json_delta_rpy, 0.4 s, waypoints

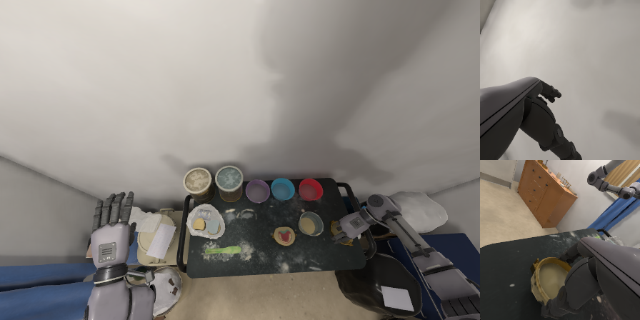R 247 -487 52, -2 5 -100, -36 93 5, 78, tips 15 0 125, 25 95 127, 5 91 126, -12 43 55, -28 40 51. L 405 292 365, 86 16 -49, -51 20 -84, 96, tips 15 12 123, 26 -105 124, 5 -106 125, -16 -106 122, -40 -102 103. Base. Head -10 58. Camera 228 -12 852, 52 -9 -85, -17 -99 0

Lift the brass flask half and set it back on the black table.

{"right": {"position": {"x": 1.4, "y": 0.5, "z": -17.9}, "rotation": {"roll": -0.4, "pitch": -0.1, "yaw": 0.0}, "grip": 0.66, "thumb": {"thumb_x": 2.5, "thumb_y": 33.9, "thumb_z": -2.0}, "index": {"index_x": -0.9, "index_y": -10.4, "index_z": 0.9}, "middle": {"middle_x": -1.0, "middle_y": -16.9, "middle_z": -2.9}, "ring": {"ring_x": 0.1, "ring_y": 0.0, "ring_z": -0.1}, "little": {"little_x": 0.2, "little_y": 0.1, "little_z": -0.1}}, "left": {"position": {"x": 0.2, "y": -0.6, "z": -0.1}, "rotation": {"roll": 0.0, "pitch": 0.0, "yaw": -0.1}}, "head": {"pan": 0.1, "tilt": 0.0}}
